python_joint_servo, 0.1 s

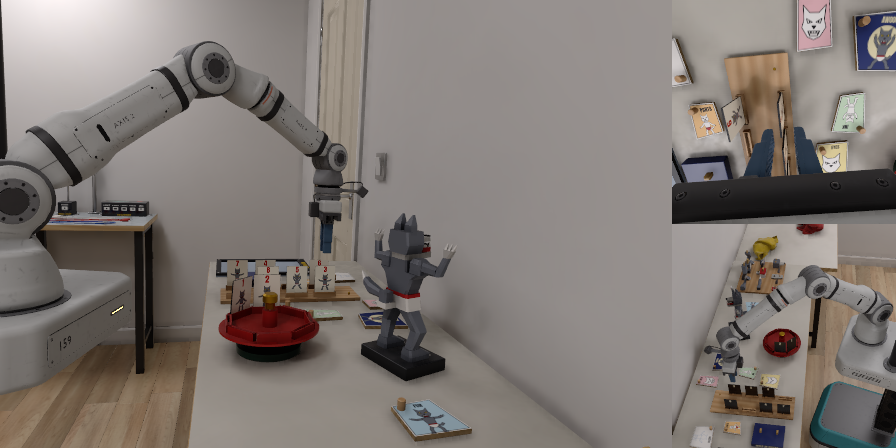R joints -46 48 72 0 60 30, 524 473 137, 0 -1 -100, 26 -96 0, 22. Torso joints 505. Camera 579 -691 351, -3 99 -13, 100 3 5
arm.servo_j([-0.796, 0.844, 1.250, -0.002, 1.054, 0.530])
arm.gripper.move(0.022)
torso.move(0.505)

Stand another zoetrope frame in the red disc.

arm.servo_j([-0.795, 0.874, 1.255, 0.000, 1.012, 0.529])
